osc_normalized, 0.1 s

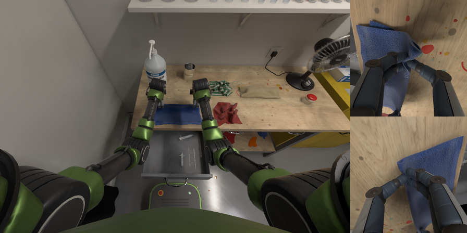R 657 -137 952, -11 1 -99, -99 9 11, 0, tips 0 -10 144, 12 4 146, -12 3 146. L 657 98 953, -10 0 -99, 99 11 -10, 0, tips 0 5 140, 12 -9 144, -12 -10 144. Base. Head 0 58. Camera 104 0 1694, 53 0 -85, 0 -100 0

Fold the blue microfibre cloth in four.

[0.052, 0.000, -0.017, 0.000, 0.000, 0.000, 1.00, 0.000, 0.000, 0.000, 0.000, 0.000, 0.000, 0.000, 0.000, 0.000, 0.048, 0.000, -0.021, 0.000, 0.000, 0.000, 1.00, 0.000, 0.000, 0.000, 0.000, 0.000, 0.000, 0.000, 0.000, 0.000, 0.000, 0.000, 0.000, 0.000, 0.000]
